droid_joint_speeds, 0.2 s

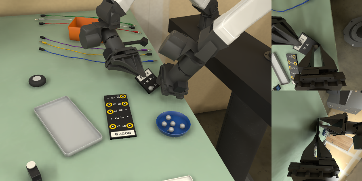R joints 12 53 74 51 29 -6, 447 -68 34, -16 86 -49, -25 45 86, 5. L joints 35 28 113 11 78 111, 397 -34 21, 25 -44 -86, -91 21 -37, 20. Camera 776 644 563, -32 -73 -60, -93 38 3

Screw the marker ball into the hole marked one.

[0.00, 0.00, 0.00, 0.00, 0.00, 0.00, 1.00, 0.04, -0.01, 0.04, -0.07, 0.01, 0.34, 0.78]
